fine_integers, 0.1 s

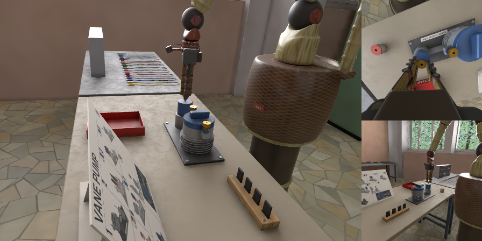R 484 -154 168, 0 0 -100, 55 84 0, 24. Base. Camera 1084 655 515, -53 -73 -43, -83 56 7
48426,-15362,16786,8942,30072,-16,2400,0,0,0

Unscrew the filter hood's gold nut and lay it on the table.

47838,-16673,18967,11493,29190,-31,7,6,-23,0
